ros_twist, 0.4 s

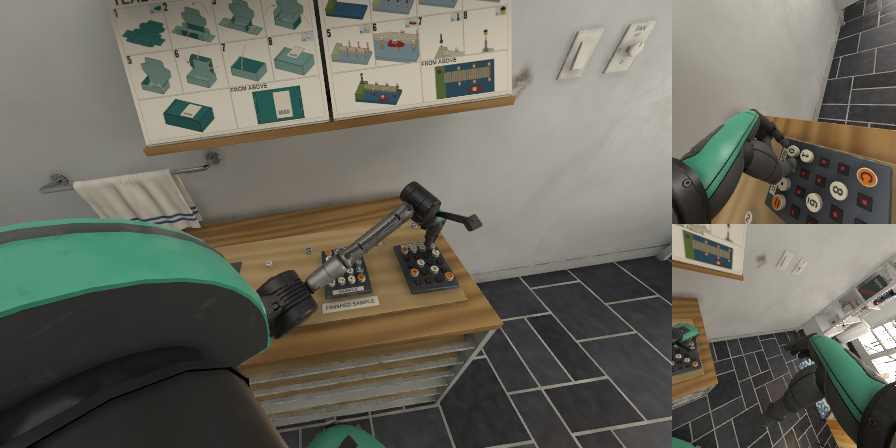R 482 -73 1281, 0 0 -100, 100 0 0, 96, tips 15 -12 123, 21 106 124, 4 106 125, -13 107 122, -28 104 102. L 610 205 807, -1 0 -100, -100 -5 1, 11, tips 16 -28 124, 16 -63 125, 7 -45 63, -11 -43 56, -22 -42 51. Base. Head 43 34. Camera 129 60 1283, 51 56 -65, 67 -73 -10

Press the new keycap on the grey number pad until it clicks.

right_twist: {linear: {x: 0.000, y: 0.000, z: 0.000}, angular: {x: 0.00, y: 0.00, z: 0.00}}
right_gripper: {position: 0.096}
right_thumb: {thumb_x: 0.000, thumb_y: 0.000, thumb_z: 0.000}
right_index: {index_x: 0.000, index_y: 0.000, index_z: 0.000}
right_middle: {middle_x: 0.000, middle_y: 0.000, middle_z: 0.000}
right_ring: {ring_x: 0.000, ring_y: 0.000, ring_z: 0.000}
right_little: {little_x: 0.000, little_y: 0.000, little_z: 0.000}
left_twist: {linear: {x: -0.032, y: 0.001, z: -0.003}, angular: {x: -0.01, y: 0.17, z: 0.00}}
left_gripper: {position: 0.012}
left_thumb: {thumb_x: -0.002, thumb_y: 0.000, thumb_z: 0.000}
left_index: {index_x: -0.002, index_y: -0.006, index_z: 0.000}
left_middle: {middle_x: 0.000, middle_y: 0.000, middle_z: 0.014}
left_ring: {ring_x: 0.001, ring_y: 0.006, ring_z: 0.014}
left_little: {little_x: 0.001, little_y: 0.005, little_z: 0.013}
cmd_vel: {linear: {x: 0.000, y: 0.000}, angular: {z: 0.000}}
head: {pan: 0.00, tilt: 0.00}
